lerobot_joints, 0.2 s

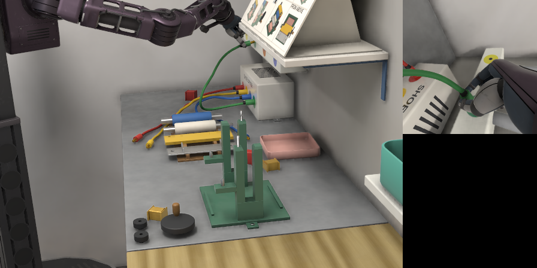R joints 66 29 -54 63 50 -54 -41, 708 -190 1026, 45 -39 -80, 58 81 -7, 6, tips 13 26 104, 13 50 105, 6 38 53, -9 36 47, -18 35 43. Torso joints 736. Base. Camera -582 -1791 1447, 53 78 -34, 81 -58 -5
{"j1.pos": 66.4, "j2.pos": 29.0, "j3.pos": -54.1, "j4.pos": 63.5, "j5.pos": 50.4, "j6.pos": -54.4, "j7.pos": -40.6, "grip.pos": 7, "thumb_x.pos": 13.0, "thumb_y.pos": 25.8, "thumb_z.pos": 104.1, "index_x.pos": 13.0, "index_y.pos": 50.5, "index_z.pos": 105.2, "middle_x.pos": 5.7, "middle_y.pos": 37.9, "middle_z.pos": 52.6, "ring_x.pos": -8.5, "ring_y.pos": 35.9, "ring_z.pos": 47.0, "little_x.pos": -18.2, "little_y.pos": 35.0, "little_z.pos": 42.7, "t1.pos": 735.7, "forward.pos": 0.0, "left.pos": 0.0, "turn_left.pos": 0.0}

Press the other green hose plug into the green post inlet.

{"j1.pos": 65.9, "j2.pos": 29.6, "j3.pos": -54.2, "j4.pos": 65.6, "j5.pos": 49.7, "j6.pos": -55.1, "j7.pos": -39.0, "grip.pos": 0, "thumb_x.pos": 17.2, "thumb_y.pos": 41.7, "thumb_z.pos": 99.2, "index_x.pos": 15.4, "index_y.pos": 35.7, "index_z.pos": 99.4, "middle_x.pos": 5.7, "middle_y.pos": 37.9, "middle_z.pos": 52.6, "ring_x.pos": -8.8, "ring_y.pos": 35.3, "ring_z.pos": 46.8, "little_x.pos": -17.8, "little_y.pos": 35.0, "little_z.pos": 42.6, "t1.pos": 735.7, "forward.pos": 0.0, "left.pos": 0.2, "turn_left.pos": 0.0}
